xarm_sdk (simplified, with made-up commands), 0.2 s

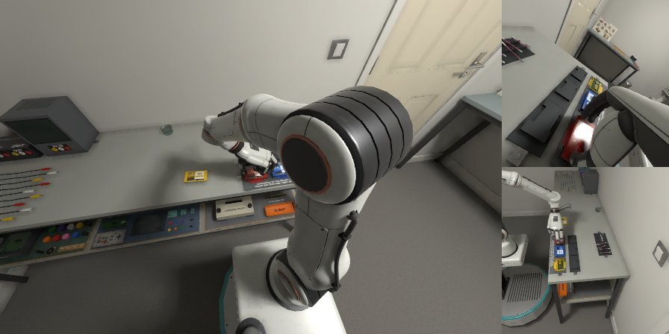R 471 43 39, 1 -1 -100, -1 -100 1, 75, tips 19 17 176, 33 111 177, 9 115 177, -14 61 80, -31 59 72. Base. Camera 13 144 637, 62 -10 -78, -16 -99 0
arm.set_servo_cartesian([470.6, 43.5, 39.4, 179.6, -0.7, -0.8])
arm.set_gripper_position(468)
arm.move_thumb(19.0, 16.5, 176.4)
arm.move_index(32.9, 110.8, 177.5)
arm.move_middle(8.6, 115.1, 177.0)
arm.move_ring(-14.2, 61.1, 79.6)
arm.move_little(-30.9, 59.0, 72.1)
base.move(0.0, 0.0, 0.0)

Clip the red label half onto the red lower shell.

arm.set_servo_cartesian([468.2, 44.4, 24.2, 180.2, -0.3, -0.8])
arm.set_gripper_position(376)
arm.move_thumb(22.0, 30.2, 175.7)
arm.move_index(33.4, 105.5, 177.9)
arm.move_middle(8.9, 108.2, 176.8)
arm.move_ring(-14.6, 60.8, 79.7)
arm.move_little(-30.2, 58.6, 72.6)
base.move(0.1, 0.1, 0.0)
